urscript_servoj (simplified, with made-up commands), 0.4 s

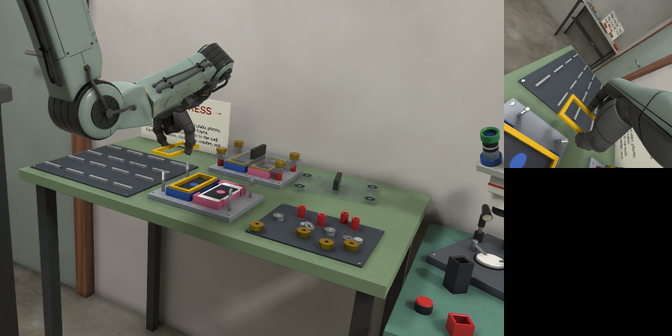R joints 17 11 96 39 -96 -94, 575 -14 92, 26 -3 -97, 18 98 1, 34, tips 19 20 148, 19 92 150, 8 53 76, -14 51 67. Torso joints 736. Camera -491 -542 431, 91 27 -31, 31 -95 8
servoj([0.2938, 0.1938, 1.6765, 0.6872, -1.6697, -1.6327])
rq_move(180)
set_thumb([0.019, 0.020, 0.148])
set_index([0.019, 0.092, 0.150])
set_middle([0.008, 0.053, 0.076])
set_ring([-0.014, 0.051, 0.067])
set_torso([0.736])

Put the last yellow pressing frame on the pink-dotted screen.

servoj([0.5102, 0.1811, 1.7016, 0.7231, -1.8243, -1.7880])
rq_move(215)
set_thumb([0.020, 0.031, 0.148])
set_index([0.021, 0.081, 0.149])
set_ring([-0.014, 0.050, 0.068])
